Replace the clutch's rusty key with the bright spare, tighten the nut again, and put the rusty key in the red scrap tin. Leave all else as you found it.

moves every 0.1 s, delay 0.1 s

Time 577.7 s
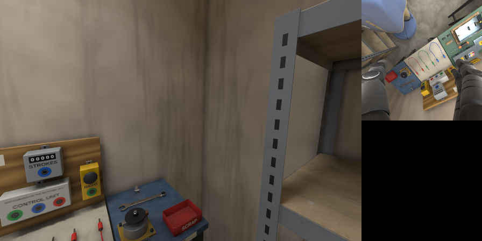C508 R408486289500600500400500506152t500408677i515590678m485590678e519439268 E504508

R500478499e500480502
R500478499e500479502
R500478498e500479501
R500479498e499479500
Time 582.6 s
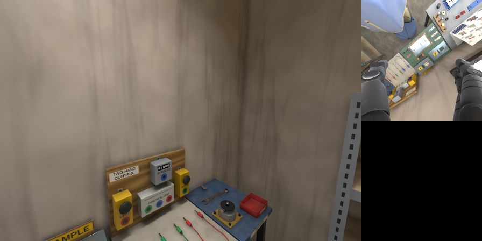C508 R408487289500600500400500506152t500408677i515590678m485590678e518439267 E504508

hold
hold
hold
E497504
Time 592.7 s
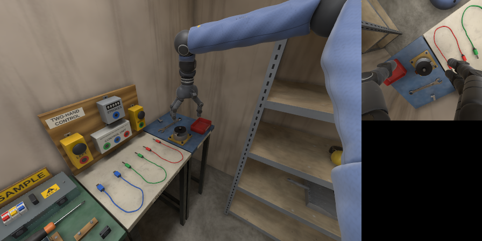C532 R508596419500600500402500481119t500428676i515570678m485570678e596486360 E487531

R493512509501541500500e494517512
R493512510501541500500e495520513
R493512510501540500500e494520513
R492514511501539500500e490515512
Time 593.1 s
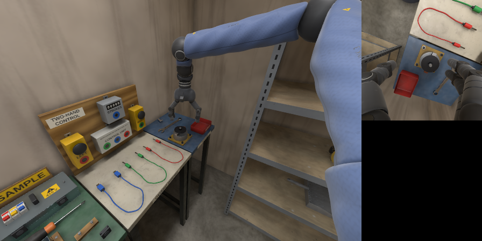C532 R505602424500600500408500540120t500428676i515570678m485570678e593493365 E487531

R491517511501537500500e485508509
R490517512501534500500e486510509
R491517511501530500500e489517511
R493515510501524500500e492519511
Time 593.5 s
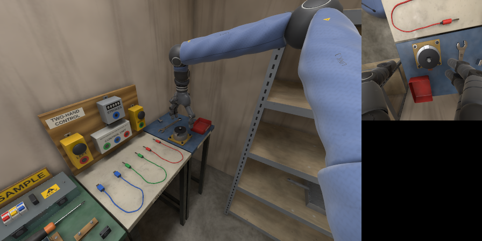C532 R502609429501600500441501581120t500428676i515570678m485570678e588497369 E487531

R495513509501518500500e494517510
R495510506500513500500e495513507
R496506503500508501500
R497502501501504500500
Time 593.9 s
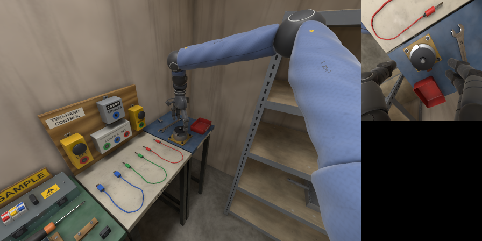C532 R499615433500600499463501593120t500428676i515570678m485570678e585502371 E487531

hold
hold
hold
R500502498t500507500i500495500m500495500
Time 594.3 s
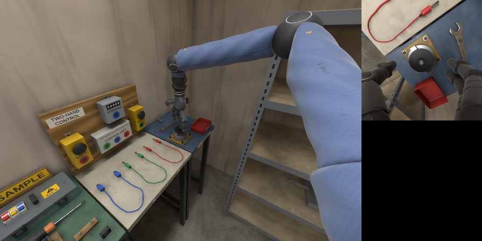C532 R499615433500600500465500594120t500428676i515570678m485570678e585502371 E487531

R500506498t500508500i500494500m500494500
R499510499t500506500i500494500m500494500
R499513499i500494500m500494500
R499516498i500494500m500494500
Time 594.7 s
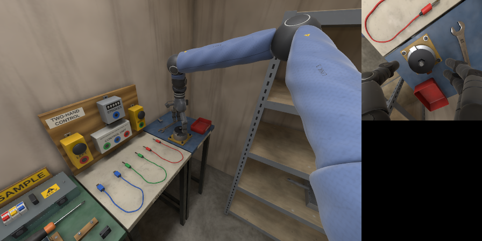C532 R499620433501600500465500594106t500435676i515564678m485564678e585504373 E487531

R500517498500500501500i500494500m500494500
R500513498t500502500i500494500m500494500e500509504
R500509498t500504500i500494500m500494500
R498504498500500500500t500504500i500494500m500494500
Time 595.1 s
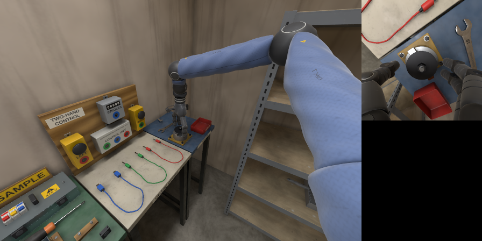C532 R499626433500600500465500594098t500437676i515557678m485557678e586508374 E487531

R499503499t500504500i500494500m500494500
Rt500504500i500494500m500494500
Rt500504500i500495500m500495500
Rt500504500i500495500m500495500
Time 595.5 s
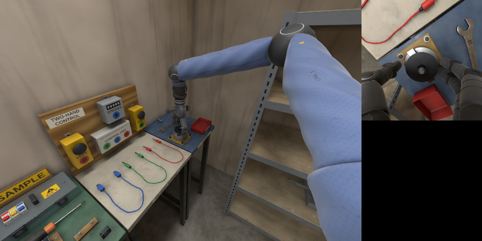C532 R499627433500600500465500594086t500441676i515550678m485550678e586508374 E487531

Rt500504500i500495498m500495498
Rt500505500i500495496m500495496
Rt500505500i500494492m500494492
Rt500505500i500495492m500496495
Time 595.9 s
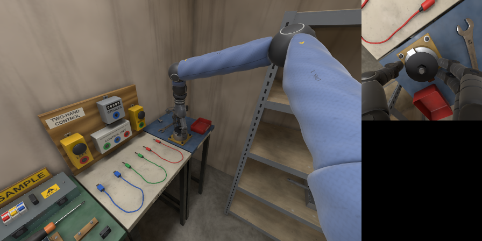C532 R499627433500600500465500594075t500447676i515544674m485544674e586508374 E487531

Rt500505500i500498498m500500502
Rt500505499i500501503m500501504
R500498498500499500500t500505496
R500498498500494500500t500506493
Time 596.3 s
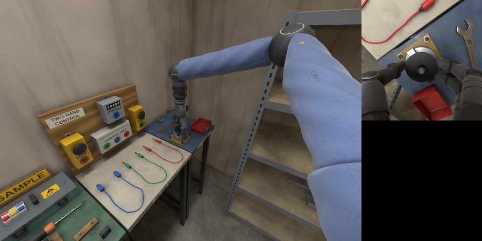C532 R499627433500600500465500594070t500452675i515544673m485546675e586508374 E487531

R499499499500487500500t500506500i500494499m500495499
R499499499500479500500t500517500i500485496m500485497
R499498499500473500500t500529497i500477493m500476495e494494499
R500498499500471500500t500534492i500475493m500475494
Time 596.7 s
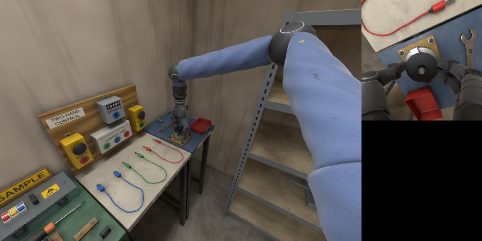C532 R499627433500600499440500580066t500455675i515542672m485543675e585506373 E487531

R500498500501470500500t500533491i500476493
R500498500501470500500e495492498
R499498500501470500500e498499500
R499499500501470501500e503507502
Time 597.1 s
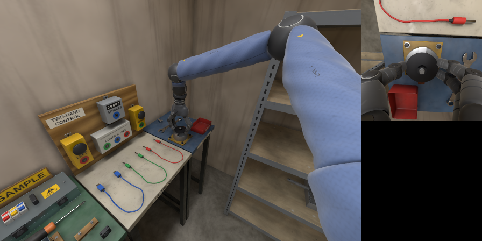C532 R499628433501600500412501547065t500455675i515541672m485543675e583503373 E487531

R499499500500470501500
R499498500500470501500
R498498500500471501500e501502501
R498498500501476501500e505509503
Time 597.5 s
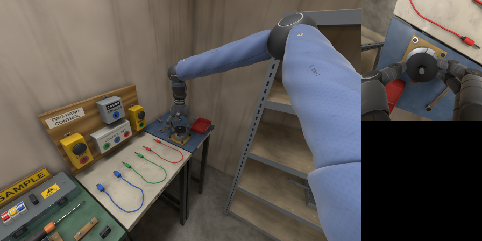C532 R499627433501600499400501506065t500455675i515541672m485543675e582503373 E487531

R498499500501482501500
R498499500500490501500
hold
hold
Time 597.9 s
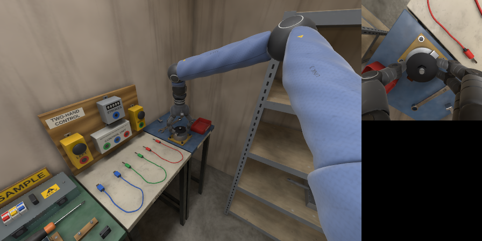C532 R499627433501600500401501489065t500455675i515541672m485543675e583504373 E487531

R498498500t500525494i500482495m500481496
Rt500509499i500494499m500493499
Rt500499501i500501501m500501501
R498498500t500498502i500502504m500502504
Rt500498501i500503505m500504503
R499498499t500498501i500504505m500504502
R499494499t500495500i500507502m500505500
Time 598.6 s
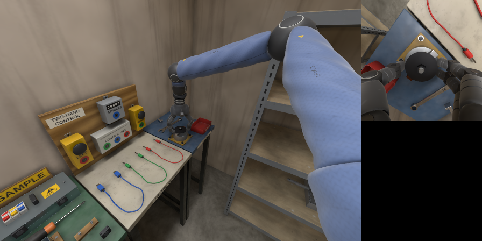C532 R499627433500600500401500489073t500450677i515545676m485546678e583504373 E487531

R499489499t500494500i500506501m500505500
R499486498t500496500
R499486498t500499500
R499490499t500501500
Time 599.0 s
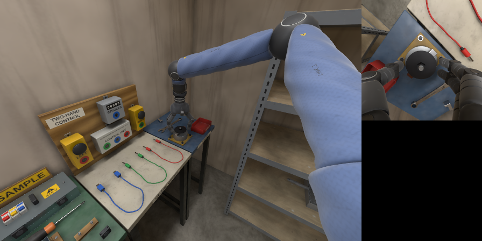C532 R499623433500600500401500489083t500445677i515551678m485551678e584502372 E487531

Ri500501500m500501500
R499498499
hold
R499498498500502500500t500504500i500496500m500496500
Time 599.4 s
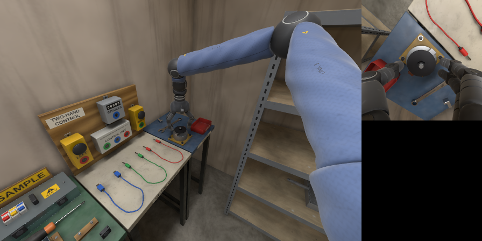C532 R499622433500600500401500489083t500446677i515551678m485552678e584501371 E487531

R500498498501512500500t500511492i500488489m500488489
R500499499501524500500t500512490i500488489m500488489
R500499499500537500500t500512487i500487484m500487484
R500499499500546500500t500512490i500498499m500498499e503515506
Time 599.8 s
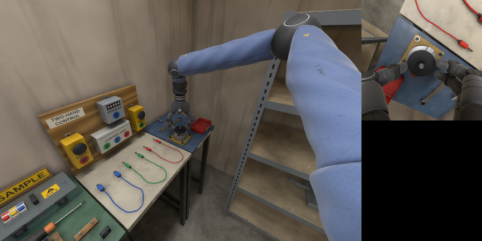C532 R499622433500600500402500522056t500459667i515538667m485538666e586505373 E487531

R500499499500550500500t500501501i500501500m500501500
R499498499501551500500t500500499i500497496m500496496e503515505
R499499498500551500500t500498498i500496493m500496493
R499499498500551500500t500501494e502515505
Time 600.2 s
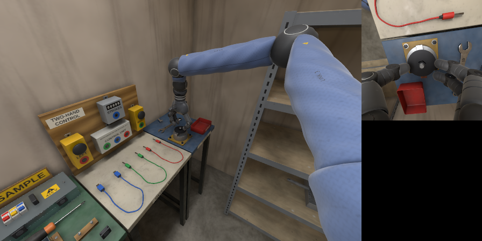C532 R499622433500600500443500582048t500463663i515534662m485533662e588510374 E487531

R500499499500549500500t500502495i500498498m500499498e500510504
R499499499500541500500e497498500
R499498499500531500500t500502499
R499497499501517500500t500502502i500496499m500496499
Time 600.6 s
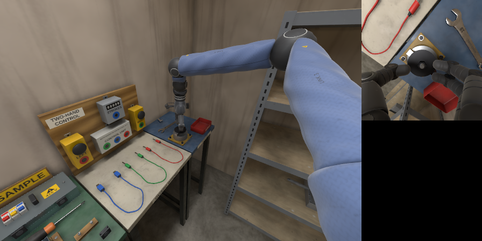C532 R499622433500600500500500600045t500465658i515532660m485533660e588511374 E487531

Rt500509499i500491497m500491497
Rt500501500i500498500m500498500
R499500498i500503501m500502501
R499505497m500505502
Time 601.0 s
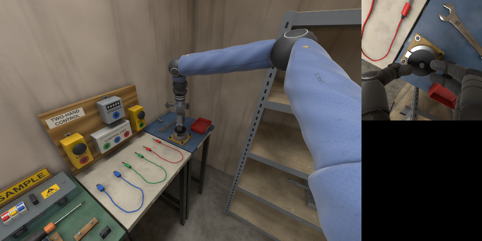C532 R499622433500600500505500600038t500468658i515528659m485529659e589512374 E487531

R499509497
R499511498e496506503
R499510499
R499508499
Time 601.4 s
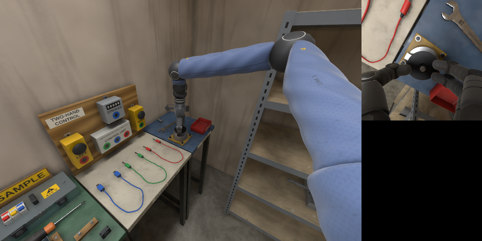C532 R499626433500600500505500600043t500466659i515532660m485532660e588513375 E487531

R500507498500497500500
R500505498500487500500t500498501i500499500m500499500
R500504499500475499500t500504499i500497500m500497500
R500504499500462499500t500506498i500495499m500496499e493492499
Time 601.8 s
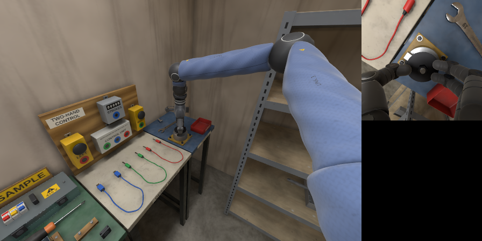C532 R499627433500600501487499599042t500467658i515531659m485531659e588513376 E487531

R500504499499453500500t500503500i500498500m500498500e493490498
R500503498499451500500t500500501m500501501e494491498
R501502498500454499500t500497502i500502502m500503502e496498500
R500502498500455499500i500503502
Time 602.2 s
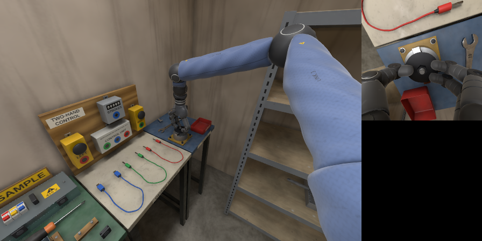C532 R499628433500600501428499569035t500471657i515528658m485528658e586508374 E487531

R500502499499453500500i500499502m500499502
R500502499499450500500e492490498
R500503499500449500500
R501503499500449499500t500498501i500504501m500505501e489487497
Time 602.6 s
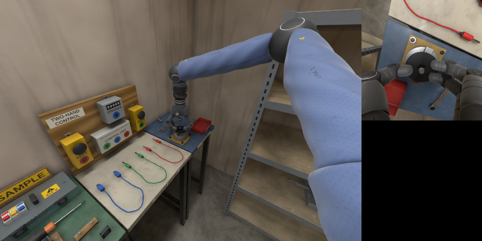C532 R499628433499600500400499506035t500469657i515527659m485526659e584504373 E487531

R501503499500448499500t500498501
R500503499500448499500e488487496
R500503499500448500500i500503502m500504502
R499502499500448500500e486486496
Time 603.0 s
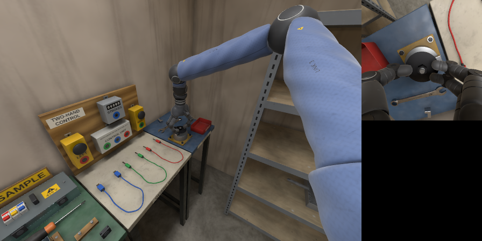C532 R500628434500600500423500436038t500469657i515530658m485529658e580497371 E487531

R499502499500447500500
R499503498500446499500
R500503498500446499500e483486495
R500503498500446500500
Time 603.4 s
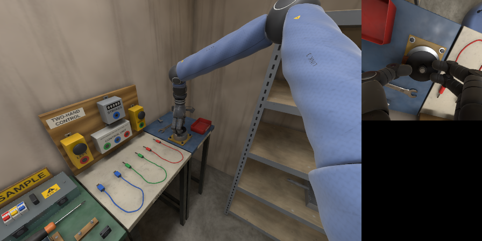C532 R499628434500600500490500401039t500468657i515530659m485529659e573489368 E487531

R500503498500446500500e482486494
R500503498500448500500
R500503498500449500500e489495498
R500503498500450500500e497502501
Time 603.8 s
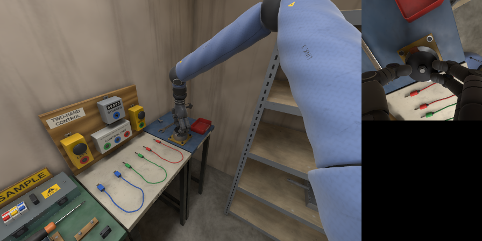C532 R499628434500600500561500421040t500468657i515531659m485529659e568483365 E487531

R500503499500451500500e499505503
R500503499500451500500t500501501i500496501m500497501e499505503
R500503499500451500500e499505503
R500503499500451500500e500505503
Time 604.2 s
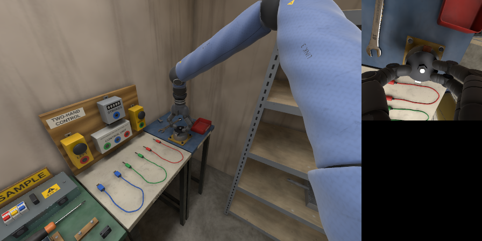C532 R499628434500600500598500480037t500469657i515528659m485527659e567483365 E487531

R499503498500450500500t500498501i500504501m500504501e500505503
R499502497500450500500e499505503
R500502497500451499500e499505503
R500502498500451499500e499505504
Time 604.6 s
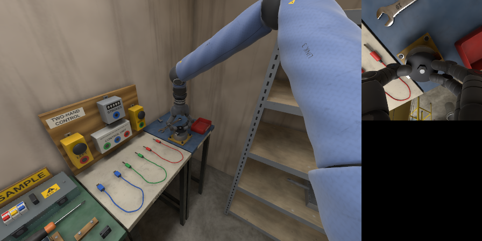C532 R499627433500600500587500549039t500468657i515530659m485529659e568482364 E487531

R500502498500450500500e499505504
R500503498499455500500e504509505
R500503497500463500500e511518509
R500503498500476500500e512519510
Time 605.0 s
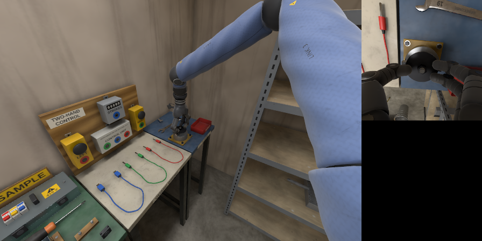C532 R499627433500600501541500591040t500468657i515532659m485530659e570485365 E487531

Rt500501501i500495501m500497501
hold
R499503498500499499500
Rt500499501i500503501m500504501
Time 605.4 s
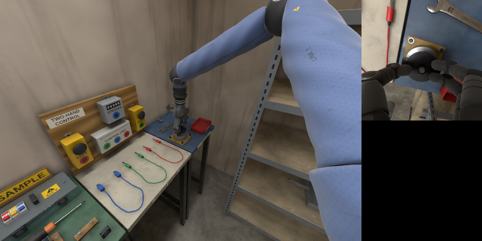C532 R499627433500600501532500595036t500469657i515527659m485527659e572486366 E487531

hold
R499500499500508500500e509515508
R499495500500519500500
R500493500500533500500
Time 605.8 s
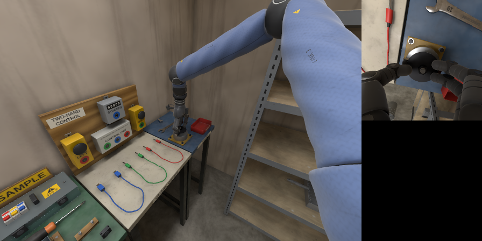C532 R499627433500600500544500590041t500468658i515531659m485531660e575490367 E487531

R498494499500544500500
R499496498500551500500t500499500
R499498498500550500500e508518507
R499499499500531500500
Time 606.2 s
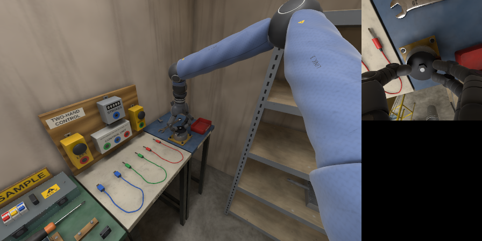C532 R499626433499600500591500541043t500467658i515532660m485532660e580495370 E487531

R499499499
hold
R499498499500501500500
R499499499500507500500e505514506
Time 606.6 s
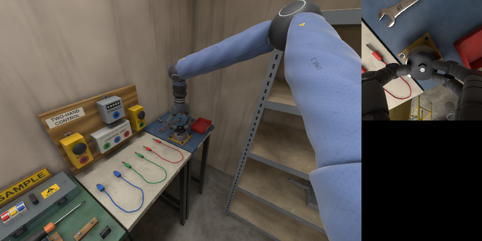C532 R499625433499600500595501532043t500467658i515532660m485532660e580496370 E487531

R499499498500516499500e508522509
R500500498500530499500
R499499499501543499500
R499499499501547500500
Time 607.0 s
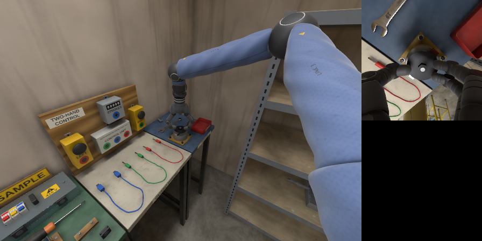C532 R499626433500600500600500491043t500467658i515532660m485532660e584504372 E487531

R499499499500545500500e502511504
R500499499500544500500
R499498499500546500500e501511504
R499499498500548500500
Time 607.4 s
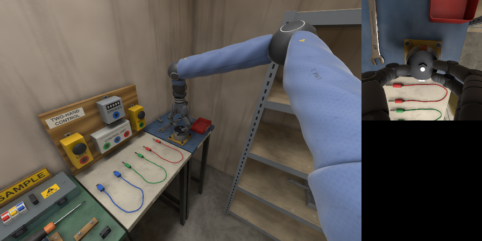C532 R499626433500600500572500431043t500467658i515532660m485532660e586508374 E487531

R499499498500550499500
R500499499501550499500
R499498499501550500500e503514504
R499498498500551500500
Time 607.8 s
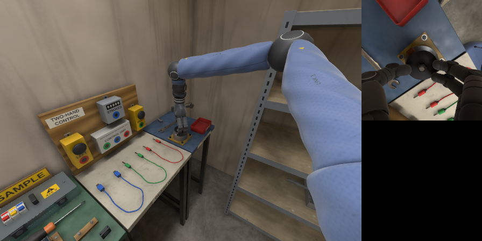C532 R499626433500600500507500400043t500467658i515532660m485532660e588513375 E487531

R499498498500551500500
R499499499500550500500e500514505
R500499499500550500500
R499499499501551500500
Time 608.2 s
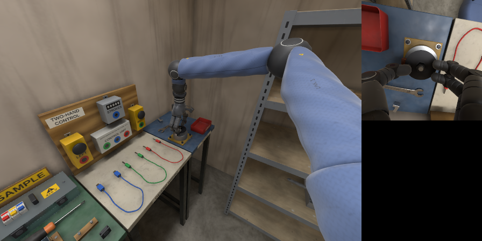C532 R499625433500600500437500422043t500467658i515532660m485532660e589519377 E487531

R499500499501551499500
R499498499500549500500e499510503
R499498498500547500500
R499498498500545500500e498505502
